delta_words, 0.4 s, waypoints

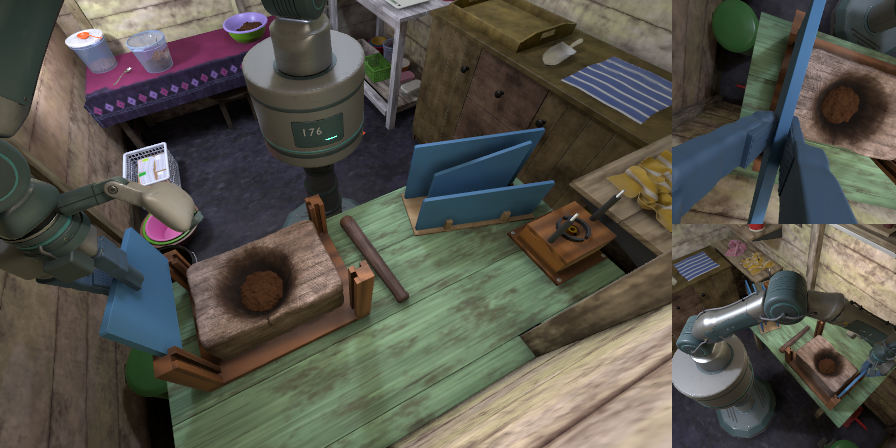R -343 419 193, 0 100 2, 91 -1 42, 9. Base. Camera 1504, -5 83 56, 100 6 0

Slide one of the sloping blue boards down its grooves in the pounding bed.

R down 79 away 2 tipnear 1 close 9 B500500500
